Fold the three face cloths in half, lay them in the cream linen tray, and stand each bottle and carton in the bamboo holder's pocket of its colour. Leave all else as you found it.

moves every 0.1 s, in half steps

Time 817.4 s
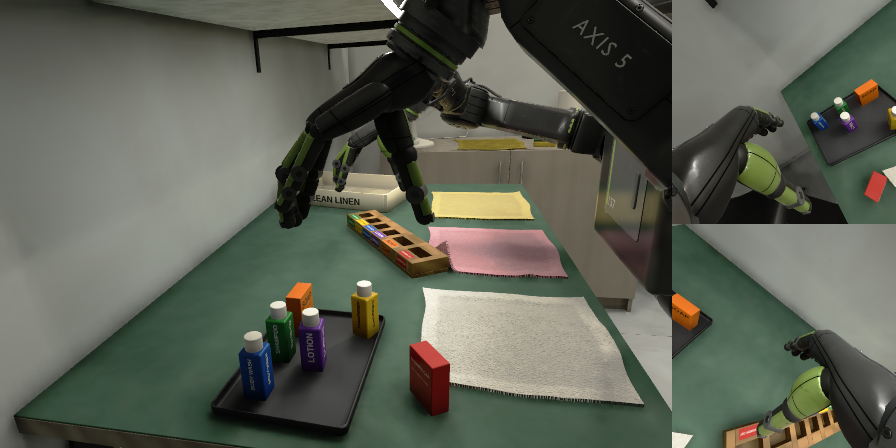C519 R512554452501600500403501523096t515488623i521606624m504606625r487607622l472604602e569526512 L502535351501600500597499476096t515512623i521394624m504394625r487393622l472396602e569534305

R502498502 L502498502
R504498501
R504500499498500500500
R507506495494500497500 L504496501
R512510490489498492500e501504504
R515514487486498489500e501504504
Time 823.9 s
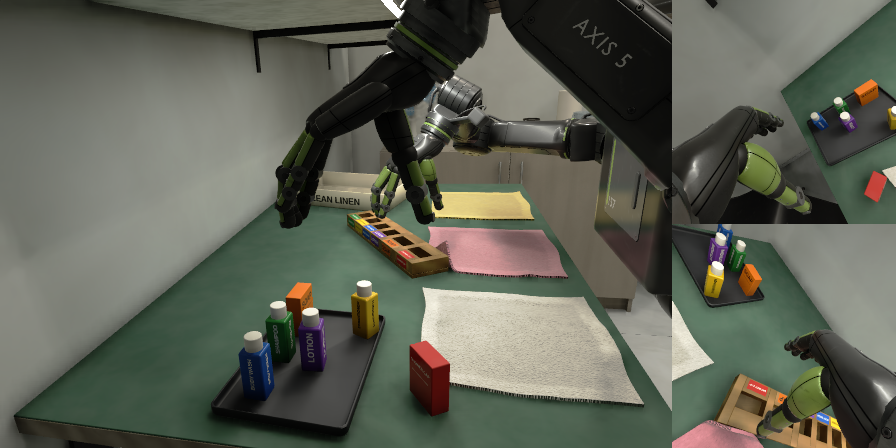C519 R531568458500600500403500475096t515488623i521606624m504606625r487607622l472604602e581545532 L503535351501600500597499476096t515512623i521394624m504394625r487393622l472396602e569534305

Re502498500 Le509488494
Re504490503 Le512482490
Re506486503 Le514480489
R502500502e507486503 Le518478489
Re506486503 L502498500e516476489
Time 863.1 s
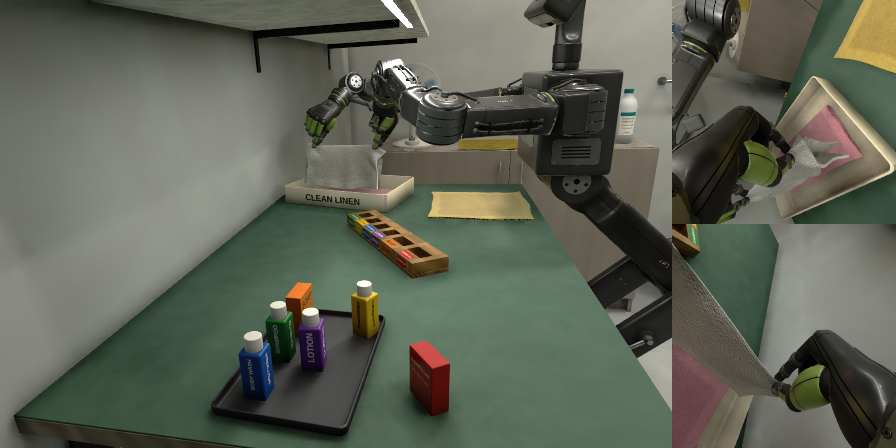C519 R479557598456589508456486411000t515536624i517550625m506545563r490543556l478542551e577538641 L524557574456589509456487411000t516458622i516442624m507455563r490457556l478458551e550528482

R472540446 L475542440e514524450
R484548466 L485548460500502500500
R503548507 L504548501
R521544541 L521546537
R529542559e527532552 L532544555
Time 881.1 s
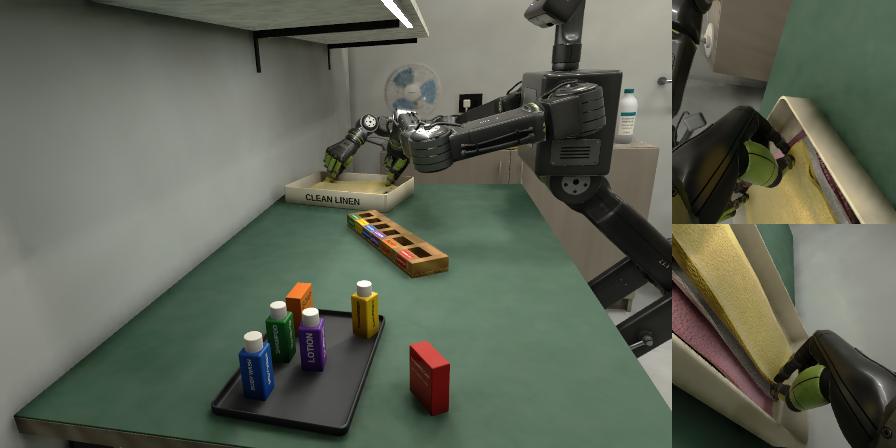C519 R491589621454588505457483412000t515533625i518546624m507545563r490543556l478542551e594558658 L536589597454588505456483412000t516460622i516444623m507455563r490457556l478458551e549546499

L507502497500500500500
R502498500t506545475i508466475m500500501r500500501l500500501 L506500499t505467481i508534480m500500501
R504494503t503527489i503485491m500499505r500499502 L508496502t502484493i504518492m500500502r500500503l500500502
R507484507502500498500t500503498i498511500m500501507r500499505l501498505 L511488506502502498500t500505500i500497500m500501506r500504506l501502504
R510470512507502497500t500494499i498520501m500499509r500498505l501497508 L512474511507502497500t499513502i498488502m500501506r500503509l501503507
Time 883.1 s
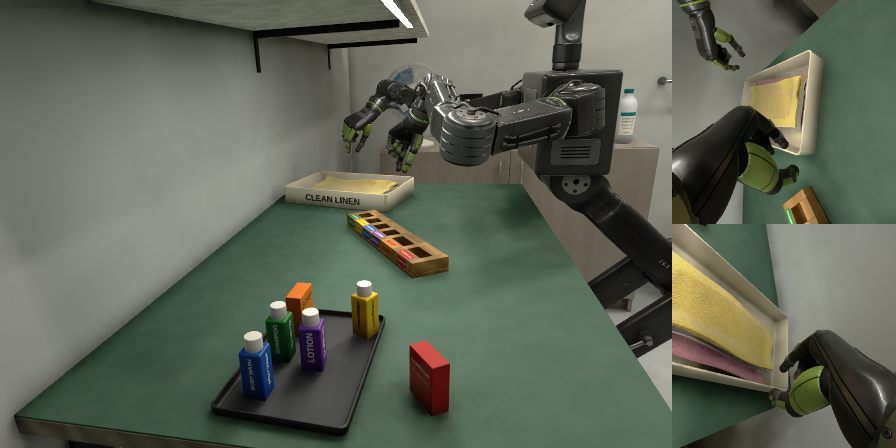C519 R511566630473594518425491435013t515527624i515568625m506543574r490540566l479539559e603546671 L540567549472594483529491405014t515474624i515433625m506456574r490460566l478461559e558535462

R533494508497518495500 L502498415503462493500
R533496508495518495500 L503498413503462493500
R531496510495518495500 L504498415503462494500
R531494510495518493500 L505498413505462497500
R531494510495518493500 L503498413505462497500
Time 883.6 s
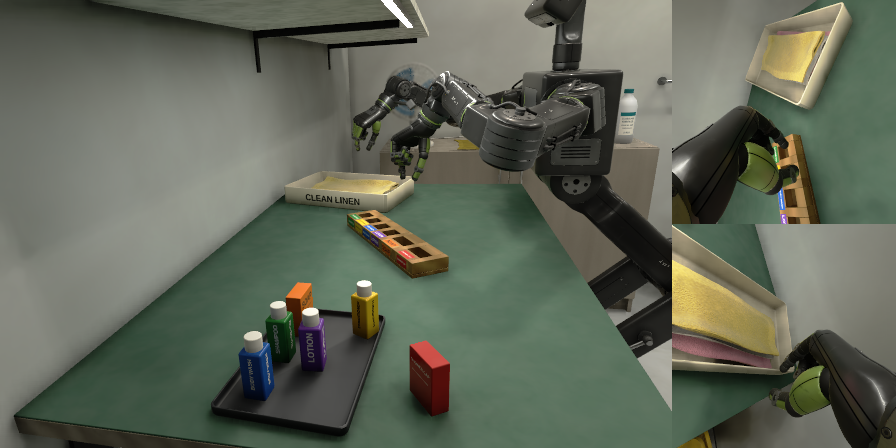C519 R519565632481597518414492449013t515527624i515568625m506543574r490540566l479539559e608545674 L541567525484596479561493421014t515474624i515433625m506456574r490460566l478461559e571535444

R533494508495518495500 L503498413505462495500
R533496510495520495500 L502496415505462495500
R533496510495520495500 L504496415507462497500
R531496510495518495500 L505498413507462497500
R531496510495518495500 L505498413506462499500
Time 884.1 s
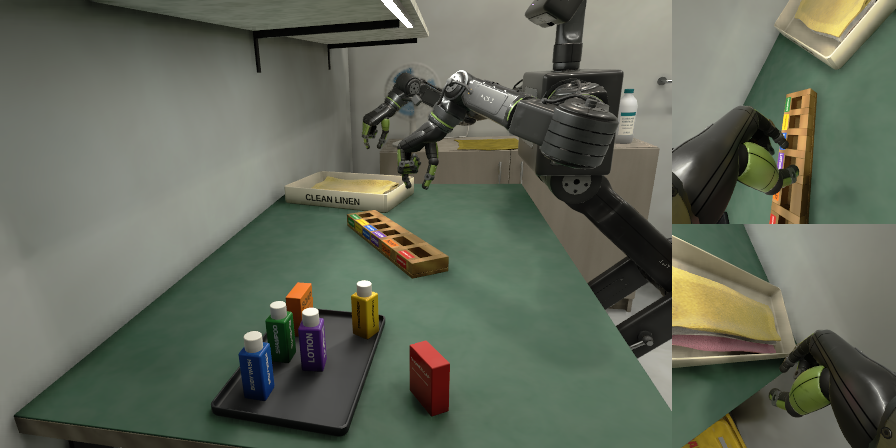C519 R528564635488598516406494465013t515527624i515568625m506543574r490540566l479539559e613544677 L542567502495598481585495447014t515474624i515433625m506456574r490460566l478461559e591532429

R532496512495518495500 L505498413504462499500
R533496510494518497500 L505496413506462499500
R532496512494518497500 L503496413506462499500
R533496510494518497500 L505498413506462499500
R533496510494520497500 L505498413506462501500e574486488
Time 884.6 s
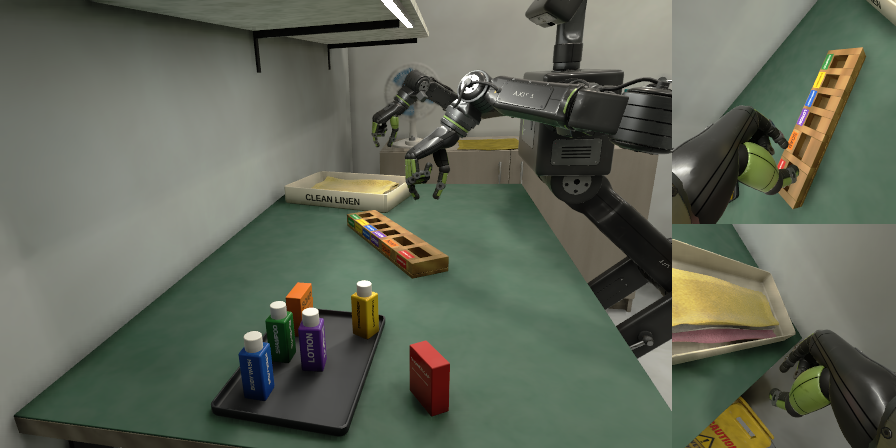C519 R536564638493599512402496482013t515527624i515568625m506543574r490540566l479539559e619543680 L543567479501599487598496480014t515474624i515433625m506456574r490460566l478461559e613527422

R533496510493520497500 L505498411506462501500e571492491
R532496512493518497500 L505498411506462501500
R530496512494518497500 L505498413506462501500
R530496512494518497500 L505498413506462503500
R530496512493518497500 L505496413506462503500
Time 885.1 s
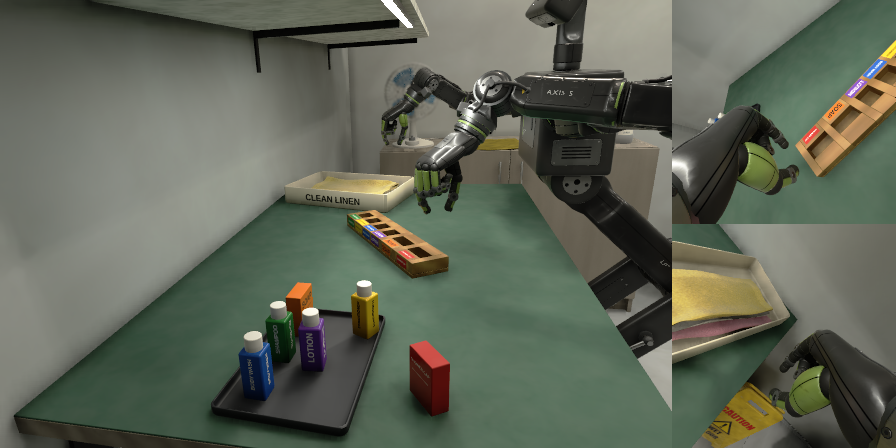C519 R545563640498600507400498500013t515527624i515568625m506543574r490540566l479539559e625542683 L544567455503600493599498515014t515474624i515433625m506456574r490460566l478461559e630524421

R532496512493520497500 L505498413506462503500
R532496512494520499500 L505498413506462503500e536498503
R532496512494518499500 L505498413505462505500e530502504
R526498511494516499500 L504498425503468505500
R521498508494514499500 L503498442504474503500
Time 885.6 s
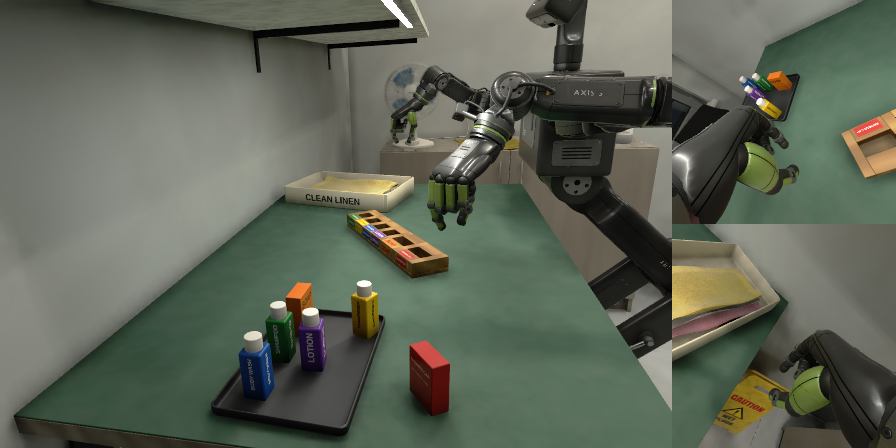C519 R553562643499600502401499517013t515527624i515568625m506543574r490540566l479539559e632540685 L545567433501600499589500546014t515474624i515433625m506456574r490460566l478461559e639523422

R513498507496508499500 L501498462502482502500
R506500503 L501498484
hold
R500500502
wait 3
R497500504 L497498504
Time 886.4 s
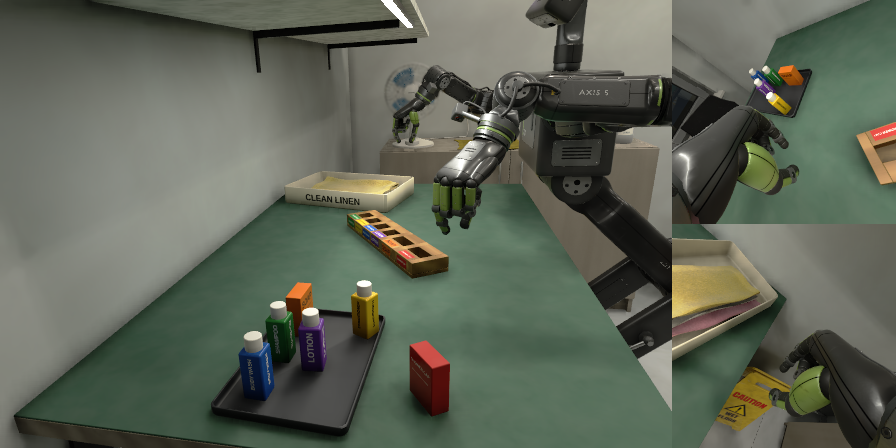C519 R554562643500600500402500519013t515527624i515568625m506543574r490540566l479539559e634540685 L545567430500600500586500551014t515474624i515433625m506456574r490460566l478461559e641522423

hold
hold
R500500502
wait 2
B499505499
B496514496
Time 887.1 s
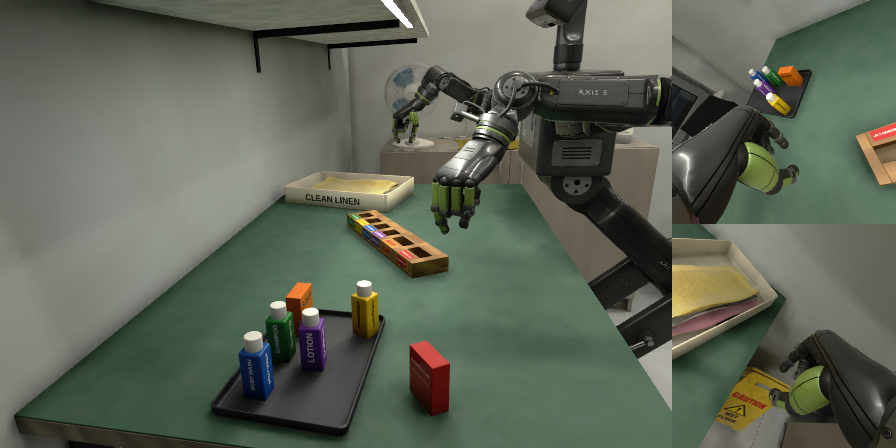C519 R554563644500600500402500519013t515527624i515568625m506543574r490540566l479539559e634540685 L545566430500600499586500551014t515474624i515433625m506456574r490460566l478461559e640523422

B493524493
L500504492 B491533491
B490542489
B488549486
B486555484
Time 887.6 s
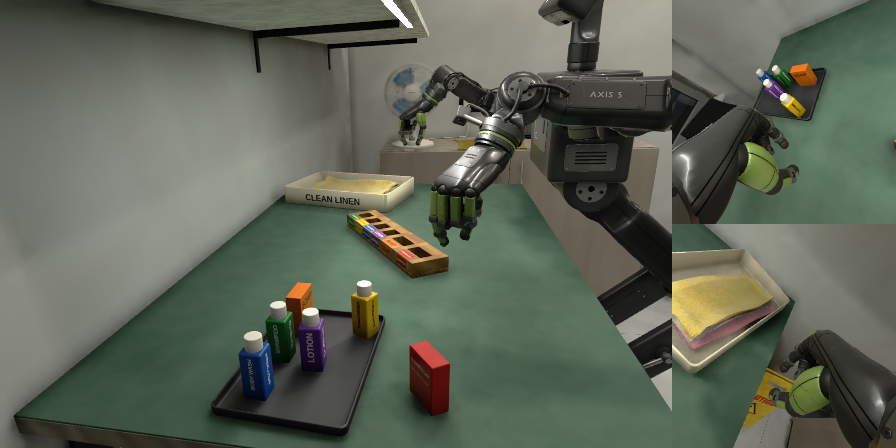C519 R558562627500600500403500523013t515527624i515568625m506543574r490540566l479539559e640540665 L541567414500600500588500548014t515474624i515433625m506456574r490460566l478461559e636523403

B485559484
B485561483
B485563483
B485563482
B485560483
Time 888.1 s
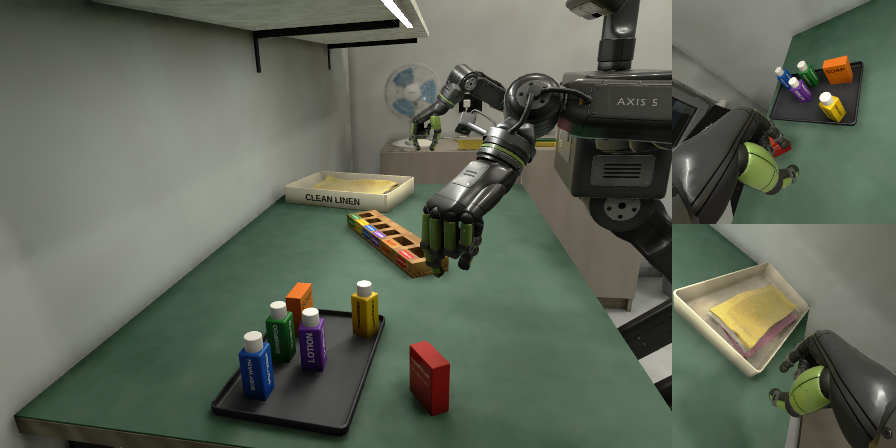C519 R564562598500600500404500529013t515527624i515568625m506543574r490540566l479539559e648540632 L533567387500600500591500542014t515474624i515433625m506456574r490460566l478461559e627523370

B485557484
B487551486
B489545488
B491537490
B492529492
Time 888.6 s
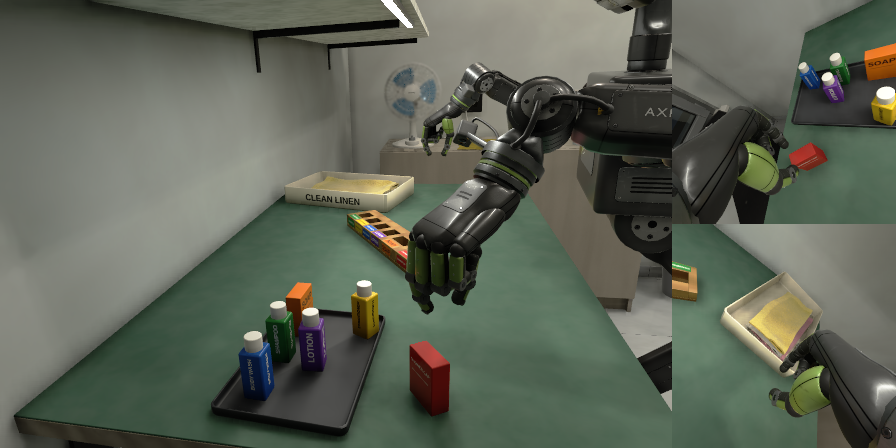C519 R568562575500600501406500534013t515527624i515568625m506543574r490540566l479539559e653540604 L526567365500600500593500537014t515474624i515433625m506456574r490460566l478461559e619523344

B495519494
B498509497
hold
hold
hold
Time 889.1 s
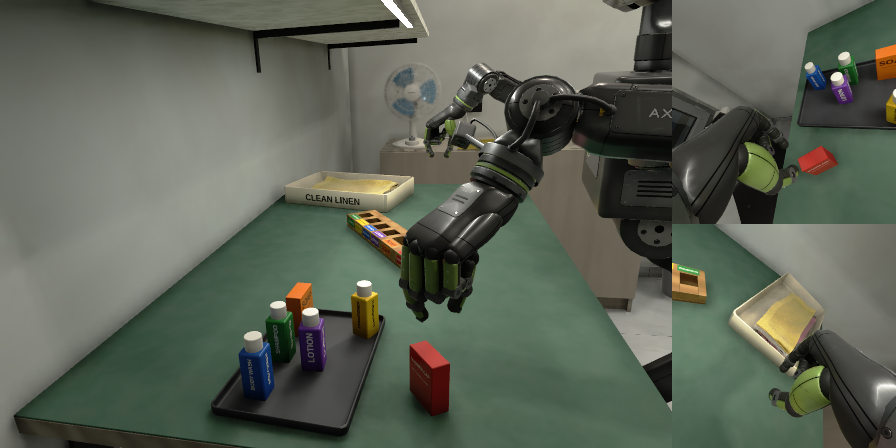C519 R568563572500600500406500535013t515527624i515568625m506543574r490540566l479539559e654540599 L524566362500600500593500536014t515474624i515433625m506456574r490460566l478461559e617523339

hold
hold
hold
hold
hold
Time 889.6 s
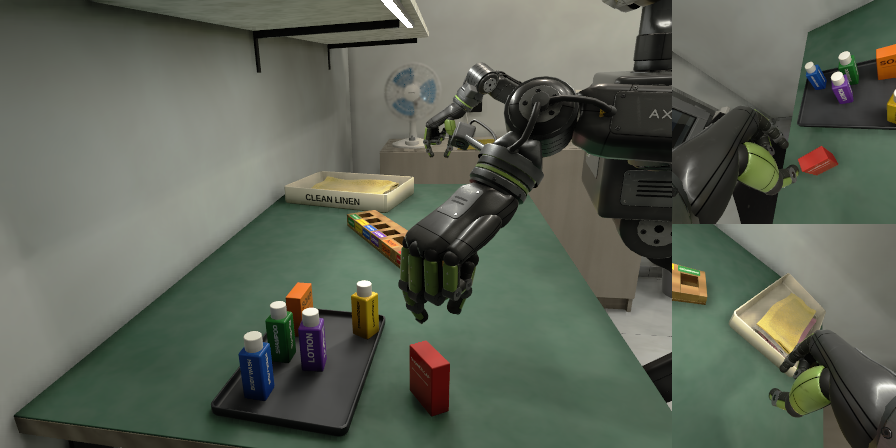C519 R568562571500600500406500535013t515527624i515568625m506543574r490540566l479539559e654540599 L524567361500600500593500536014t515474624i515433625m506456574r490460566l478461559e617523339

Li500499500
Lt500505502i500492502m500500507
Lt500518503i500479502m499494526
Lt500530501i506469500m498469545
Lt500531497i506473497m500448541
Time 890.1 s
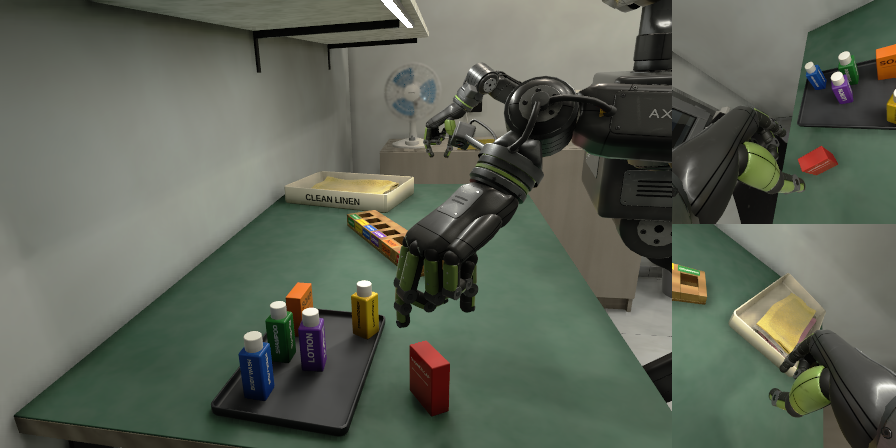C519 R568562571500600500406500535013t515527624i515568625m506543574r490540566l479539559e654540599 L524567362500600500593500536059t515497627i519406627m506441612r490460566l478461559e617523339

Lt500521496i504483496m502449523
Li504493498m501465506
Lm501483500
Lm500493500
Rt500496500i500503500 Lt500494501i500503501m500503500
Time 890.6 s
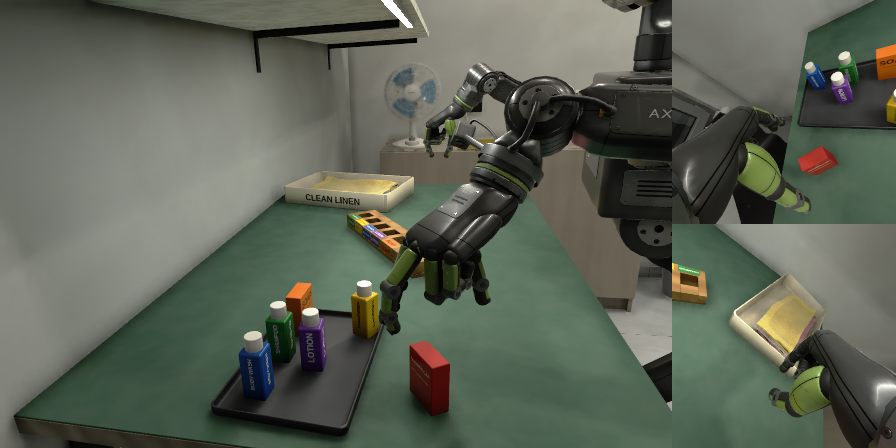C519 R568562571500600500406500535013t515527624i515568625m506543574r490540566l479539559e654540599 L524567362500600500593500536096t515512623i524395624m507394625r490460566l478461559e617523339

Rt500484500i500515500 L502512502t500484501i500512501m500512500
Rt500482500i500517500 L502526502t500485501i500512501
L502522502t500488500i500510499m500512500
Li500509499m500512500
Ri500502500 L500500502t500495500i500501500m500502500
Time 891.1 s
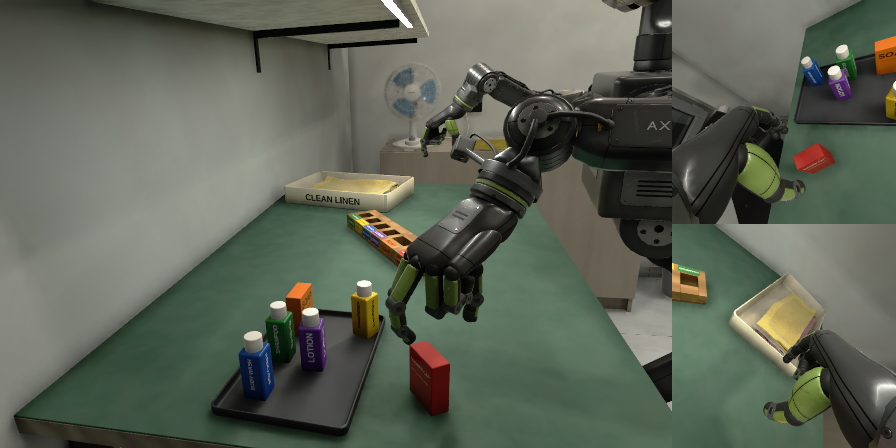C519 R568562571500600500406500535040t515509625i515585625m506544574r490540566l479539559e654540599 L524571362500600500593500536066t515493624i523412625m507413625r490460566l478461559e617522339

Lt501480498i500507500m500507499r500500498l501499499
Lt500498500i500502500m500501500r500499500l501500500
L495508503500504500500t500499500i500501500m500502500r500500501
L490522508500508500500t500499500i500505500m500505500r500500501l500500501
L488534508500508500500t500497500i500505500m500505500
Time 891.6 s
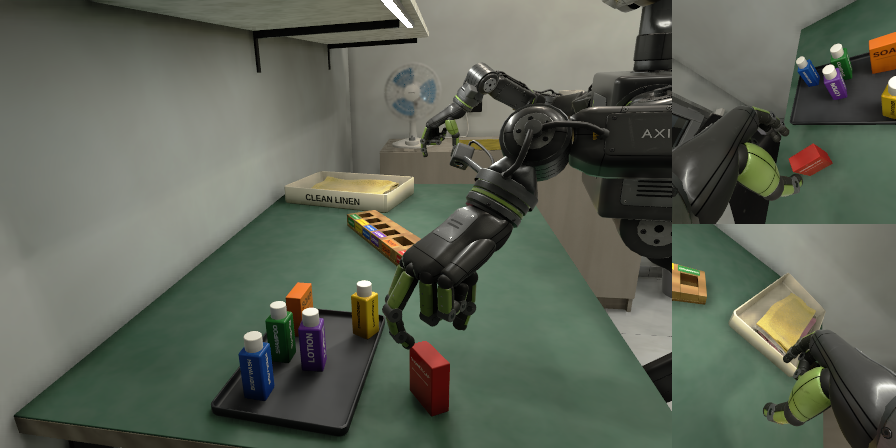C519 R568562571500600500406500535041t515508624i515585625m506544574r490540566l479539559e654540599 L523574363500600500594500533052t515484624i524417625m506417625r490460566l479461559e616522339

L491542506500508500500t500496500m500505500
L495544503t500497500i500505500m500505500
L498544502t500497500i500505500m500505500
L500538502t500497500i500505500m500505500
L500530502t500497500i500505500m500505500
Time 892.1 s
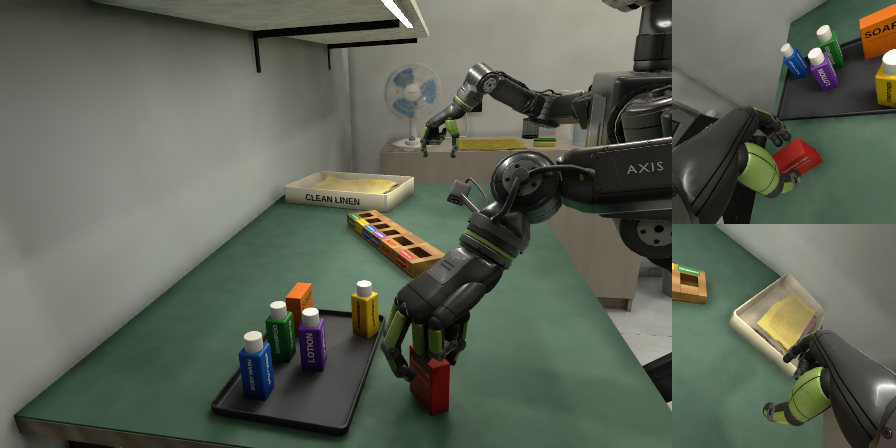C519 R568562571500600500406500535041t515508624i515585625m506544574r490540566l479539559e654540599 L522586363500600500595500530041t515480624i523424625m506425625r490460566l479461560e614522339

L500518502t500497500i500505500m500505500
Lt500497500i500505500m500505500
Lt500497500i500505500m500505500
Lt500497500i500505500m500505500
Lt500497500i500505500m500505500
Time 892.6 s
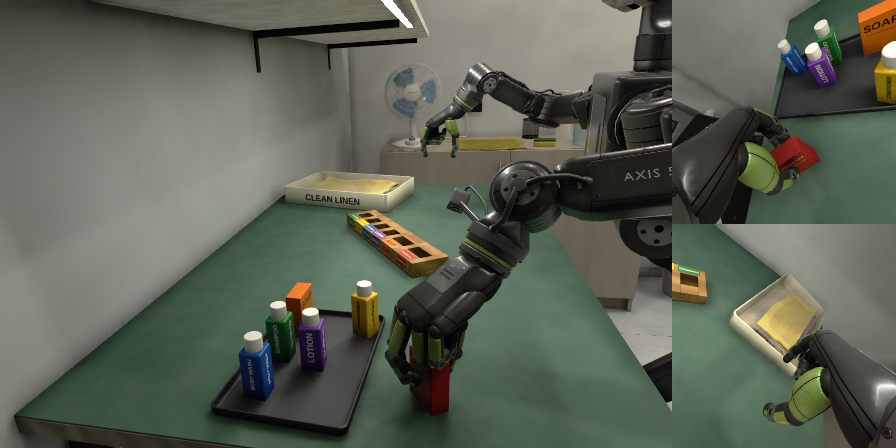C519 R568562571500600500406500535041t515508624i515585625m506544574r490540566l479539559e654540599 L522587363500600500595500530028t515476624i523432625m506433625r490460566l479461560e613522339

Lt500502500i500505500m500505500
Li500505500m500505500
Li500505500m500505500
Li500505500m500505500
Li500506500m500505500
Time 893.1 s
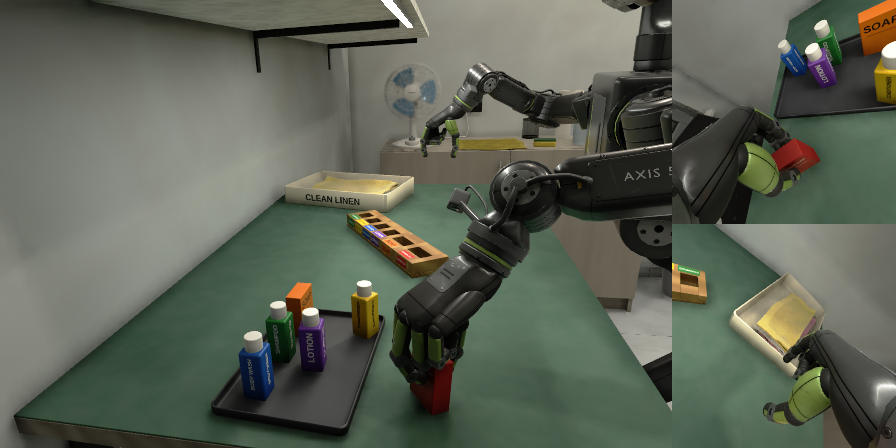C519 R568562571500600500406500535041t515508624i515585625m506544574r490540566l479539559e654540599 L522587363500600500595500530023t515478624i524440626m506440625r490460566l479461560e613522339

Li500506500m500505500
Lt500498500i500501500m500501500
Lt500492499i500501499m500501499r500500499l500500499
Lt501487498i499503498m500502498r500500497l500500498
L502498500t501486497i499506497m499505497l501500497
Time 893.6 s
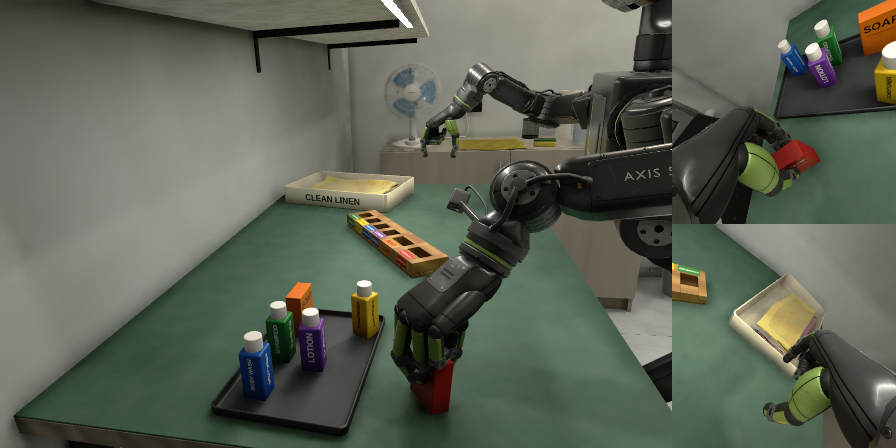C519 R568562571500600500406500535041t515508624i515585625m506544574r490540566l479539559e654540599 L522587363500600500595500531020t515476624i524441626m507441625r490460564l479461558e613522339

L502482500t501488498r500500497
L499462504t501488498i499508498m499507498r500500497l501499497
L502446523r500500497e500504500
L505442546500500498500r500500497l500500498e488512500
L508458573r500500497l500500498
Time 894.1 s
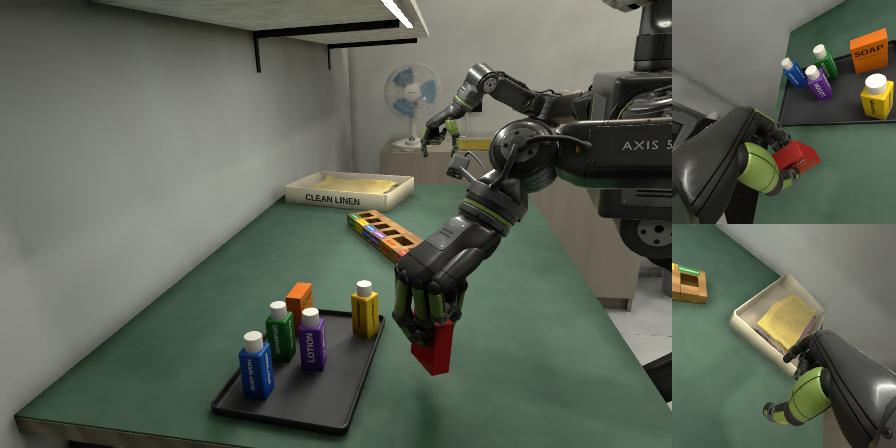C519 R568562571500600500406500535041t515508624i515585625m506544574r490540566l479539559e654540599 L523576370500600500595500531019t515477625i524442626m506443626r490460560l479460554e613523339

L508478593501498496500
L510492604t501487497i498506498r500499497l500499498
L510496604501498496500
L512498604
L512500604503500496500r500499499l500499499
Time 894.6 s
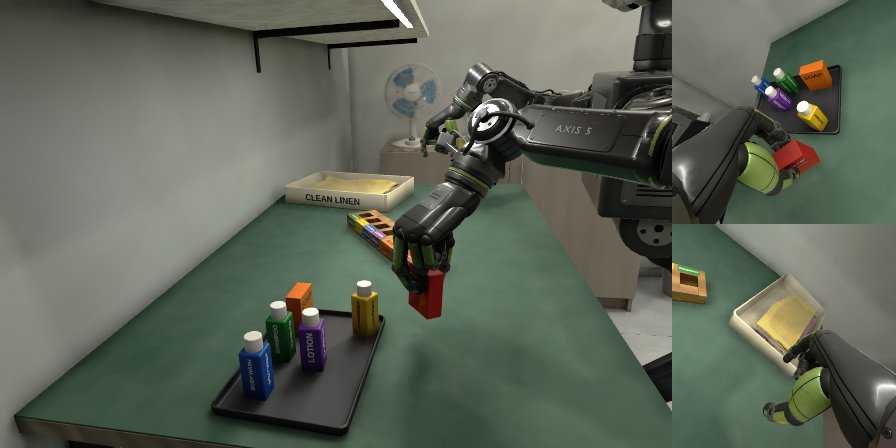C519 R568563571500600500406500535041t515508624i515585625m506544574r490540566l479539559e654540599 L526574397503600501595497532019t515477624i523442626m506443626r490459557l479459552e596527341

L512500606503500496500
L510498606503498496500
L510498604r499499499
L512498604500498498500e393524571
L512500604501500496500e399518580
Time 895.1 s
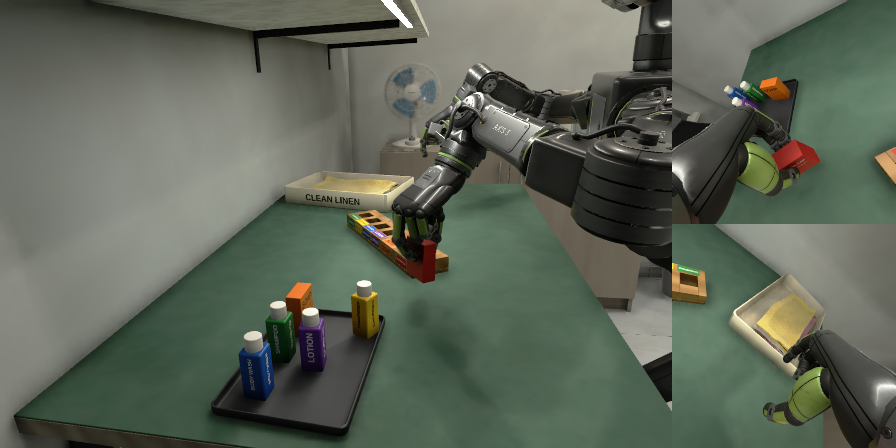C519 R568563571500600500406500535041t515508624i515585625m506544574r490540566l479539559e654540599 L529574425505600502594495533019t515477624i523442626m506443626r490458556l478458551e568534355

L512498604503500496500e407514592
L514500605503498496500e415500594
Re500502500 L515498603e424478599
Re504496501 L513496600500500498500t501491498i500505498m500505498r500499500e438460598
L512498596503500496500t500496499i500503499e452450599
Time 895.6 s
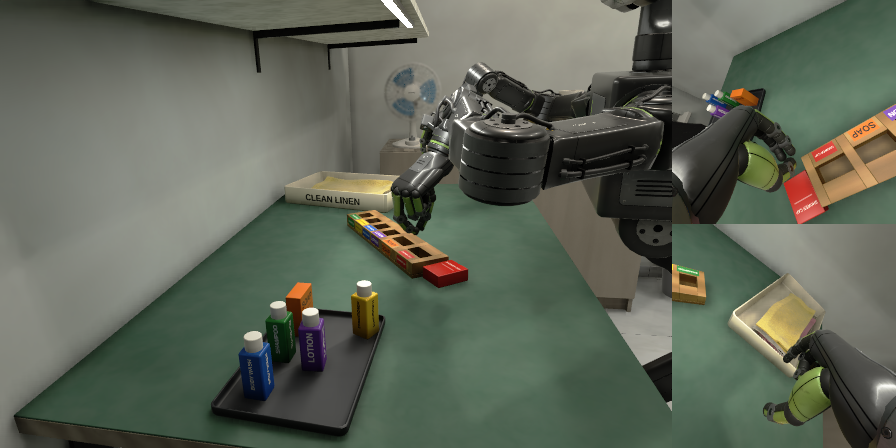C519 R568563571500600500406500535041t515508624i515585625m506544575r490540566l479539559e654540599 L532574453507600503594492534000t516464622i522449623m506449623r490457556l478458551e546531381

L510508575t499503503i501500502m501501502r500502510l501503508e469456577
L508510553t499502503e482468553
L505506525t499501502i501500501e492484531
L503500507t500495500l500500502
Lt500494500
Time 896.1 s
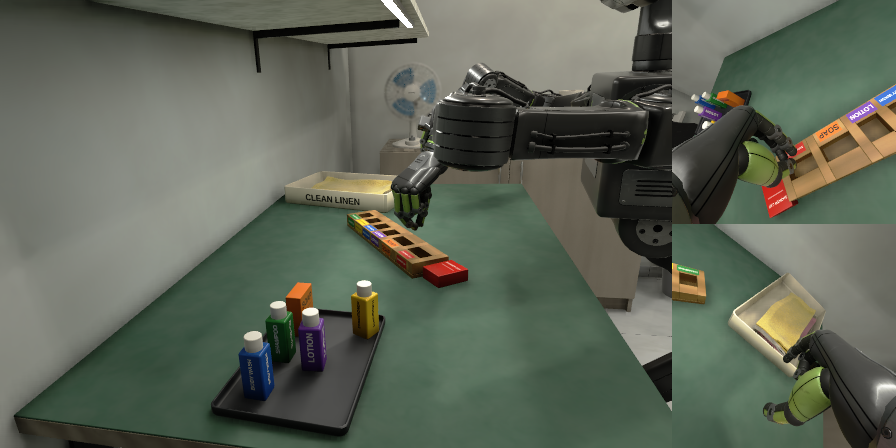C519 R568563571500600500406500535041t515508624i515585625m506544575r490540566l479539559e654540599 L534576463508600504594491534000t515463624i524449625m507450625r490460566l479461559e541524394

Lt500495500
Lt500509500i500488500m500487500
Lt500517500i501473501m500474501
Lt501528501i502466501m500463501
Lt500536500i500469501m500464500
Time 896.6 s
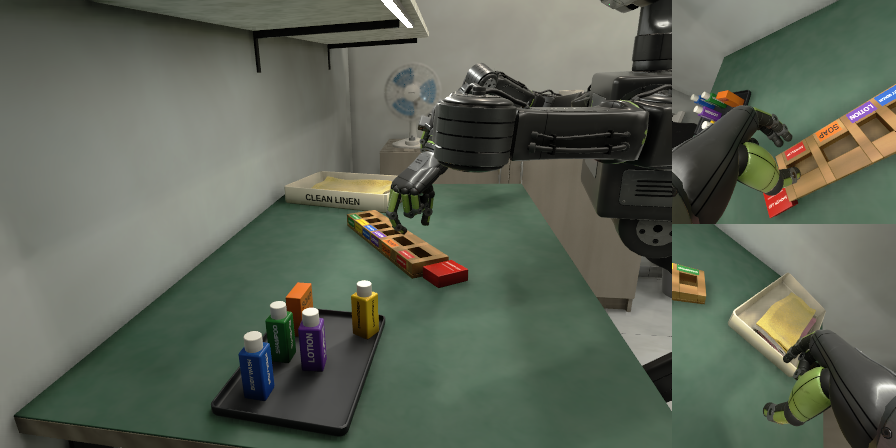C519 R568563571500600500406500535041t515508624i515585625m506544575r490540566l479539559e654540599 L534576463508600504594491534048t516482625i525420626m507418627r490460566l478461559e541524394

Lt500534498i499470498m500473500
Lt500522498m500481499
hold
Lt500504499i500496499
Li500499500
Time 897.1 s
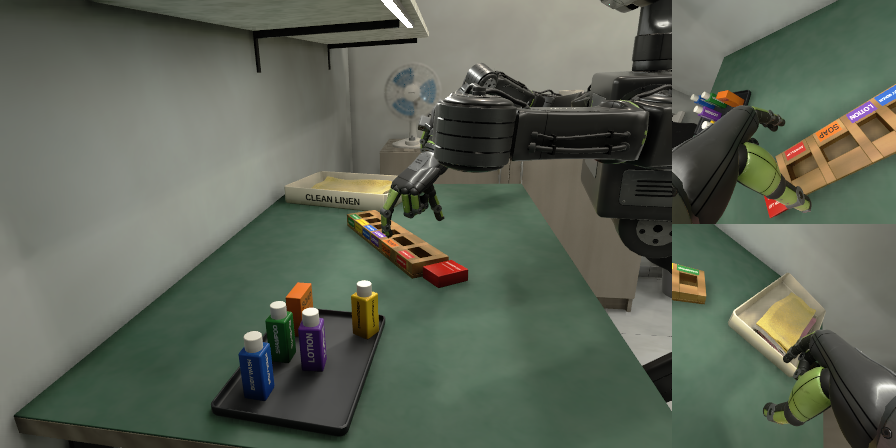C519 R568563571500600500406500535041t515508624i515585625m506544575r490540566l479539559e654540599 L534576463508600504594491534096t515511623i524394624m507394626r490460566l478461559e541524394

L503498494t500496501i500505501m500505500
L514502478497498504500e505482487
L529506457497498506500e514464472
L540510439497496507500t500495501i500501500m499500500e521452465
L546512429496496509500t500499500m500501500e522464459
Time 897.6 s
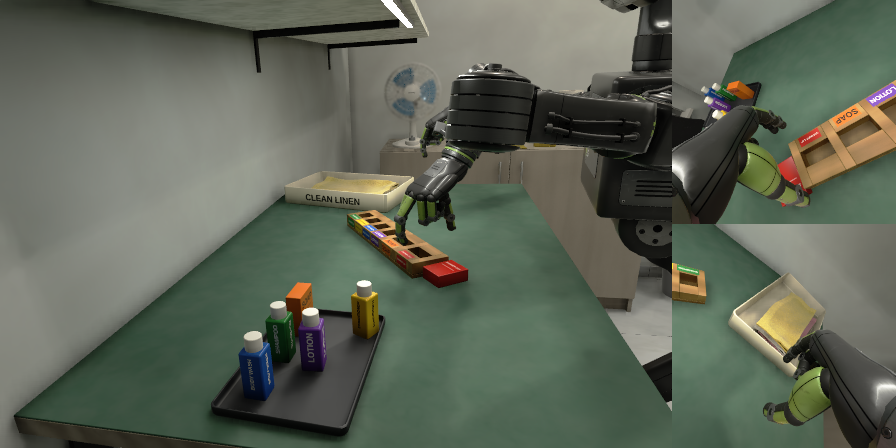C519 R568563571500600500406500535041t515508624i515585625m506544575r490540566l479539559e654540599 L540578453504600502593496536091t516505625i524400625m506398626r490460566l478461559e544517389

L541510437497496507500e521478467
L527508454495498505500e512490478
L512504478
L503500493
hold
hold
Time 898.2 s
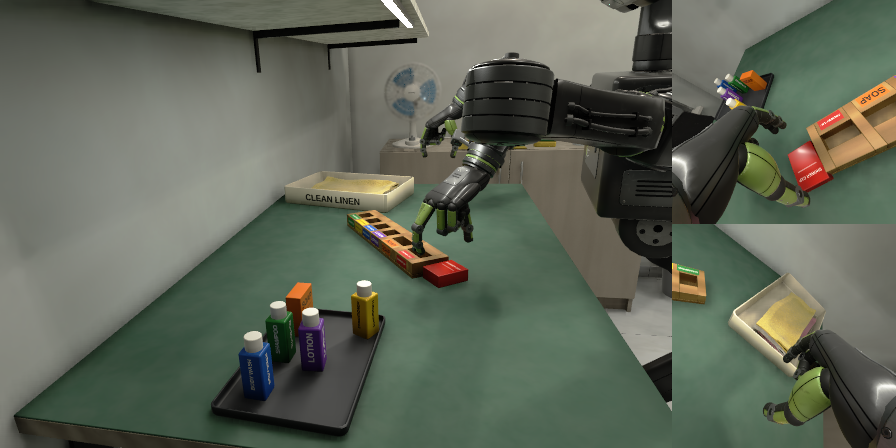C519 R568563571500600500406500535041t515508624i515585625m506544575r490540566l479539559e654540599 L544580445500600500593500537092t516506624i524400625m507399626r490460566l478461559e547515383

hold
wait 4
L502508498496500497500
L504518499491500496500e490496522
L504524499487500495500e487488534
L504526501487500495500e487490536
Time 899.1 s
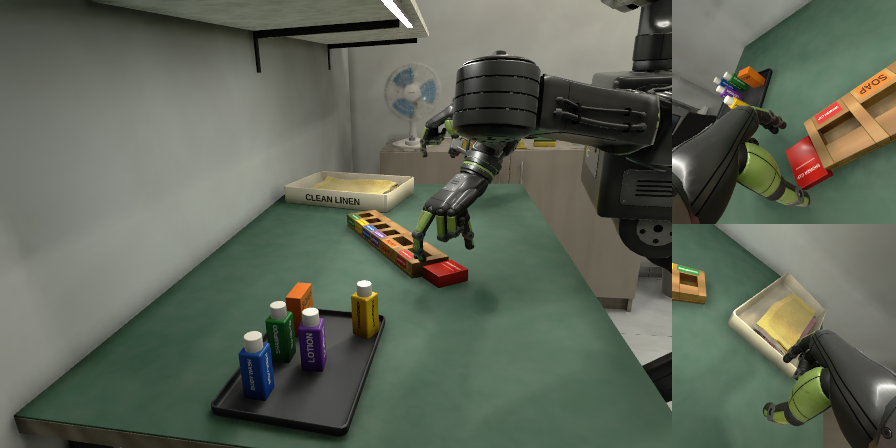C519 R568563571500600500406500535041t515508624i515585625m506544575r490540566l479539559e654540599 L545584444503600492593500537092t516506624i524400625m507399626r490460566l478461559e545514387

L502530500489500496500e486502528
L502532500493500497500
L500532498496500499500
L500530498
L502526498
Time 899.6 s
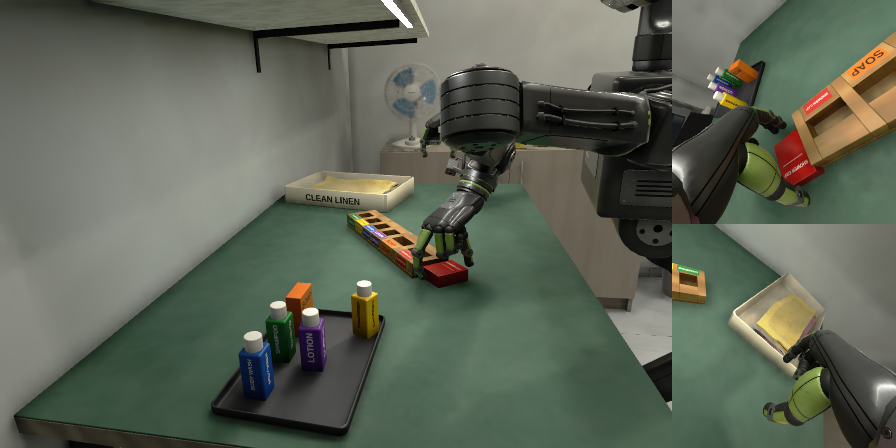C519 R568563571500600500406500535041t515508624i515585625m506544575r490540566l479539559e654540599 L545593444505599487593500537092t516506624i524400625m507399626r490460566l478461559e542517393

L502524498
L502514498
hold
hold
L500498498
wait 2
Lt499495500i500505500m500504500
hold
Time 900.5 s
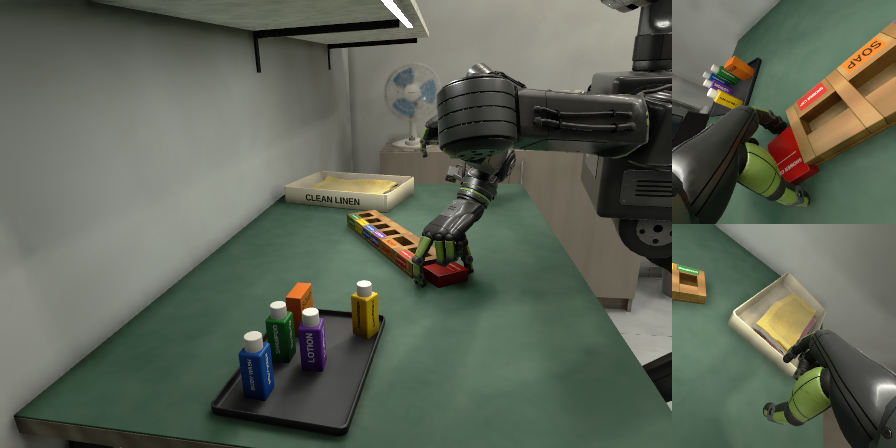C519 R568563571500600500406500535041t515508624i515585625m506544575r490540566l479539559e654540599 L545596444505599487593500537089t515505624i524402625m507400626r490460566l478461559e541519394

Lt500495500i500505500m500504500
Lt500496500i500505500m500504500
Lt500495500i500505500m500504500
Lt500495500i500505500m500505500
Lt500495500i500505500m500505500
Lt500496500i500505500m500505500
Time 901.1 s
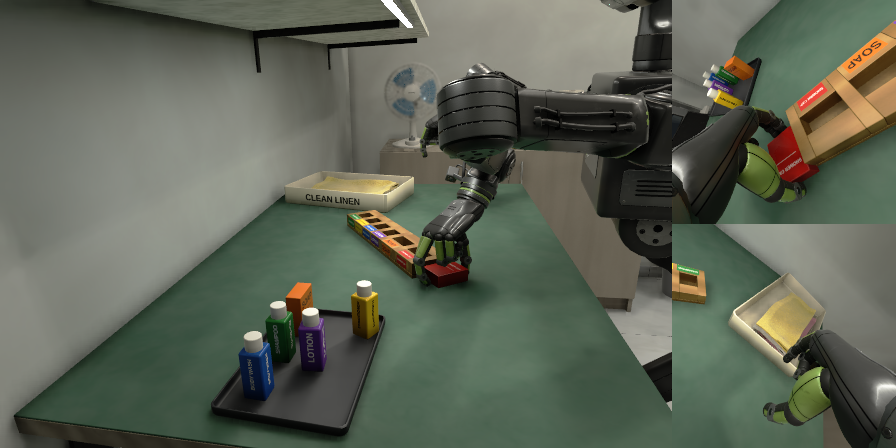C519 R568563571500600500406500535041t515508624i515585625m506544575r490540566l479539559e654540599 L545596444505599487593500537070t515496624i524412625m507409626r490460566l478461559e541519394

Lt500496500i500505500m500505500
Lt500496500i500505500m500505500
Lt500501500i500499500m500505500
Lt500501500i500499500m500505500
Lm500501500
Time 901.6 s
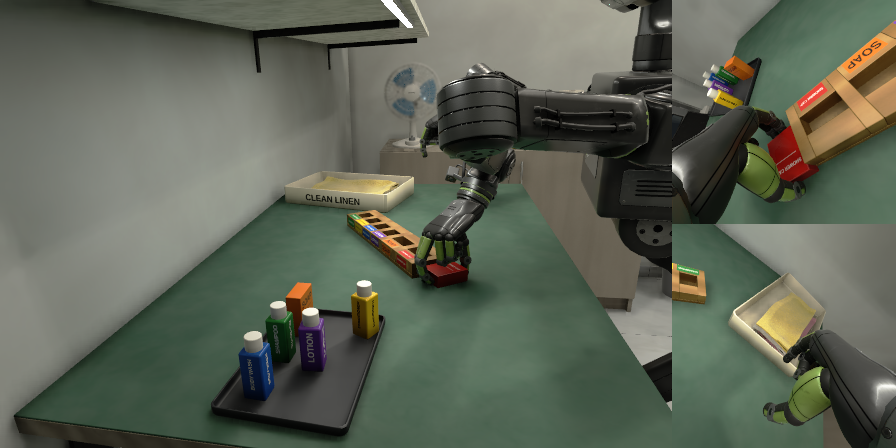C519 R568563571500600500406500535041t515508624i515585625m506544575r490540566l479539559e654540599 L545596444505599487593500537065t515495624i524414625m506416626r490460566l478461559e541519394

Lt500494500i500503500m500501499
Lt501489500i500505500m500502499r500500498l501499498
Lt501486500i499506500m500505499r500500497
Ll501499497
Li499507499m500507499r500500497
Lt500489499r500500497l500500498
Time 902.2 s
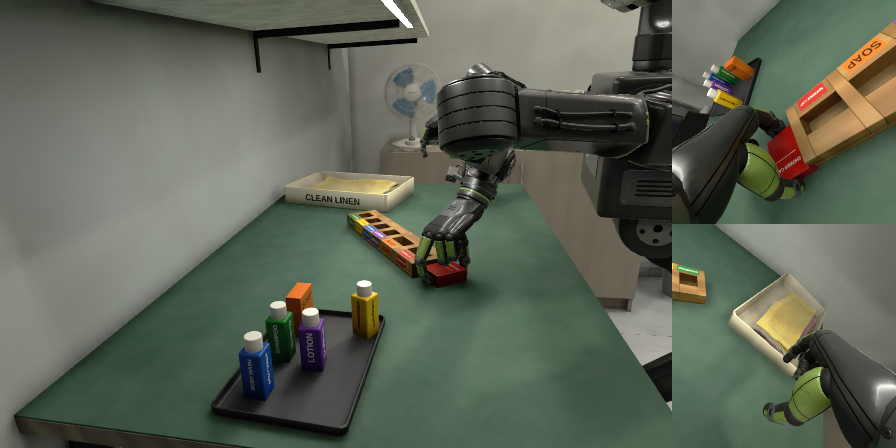C519 R568563571500600500406500535041t515508624i515585625m506544575r490540566l479539559e654540599 L545596444505599487593500537061t515492625i523416625m507416625r490460563l479460556e541519394

Li500507500l500500498
Lr500500497l500500498
hold
Lr500499497l500499498
hold
hold
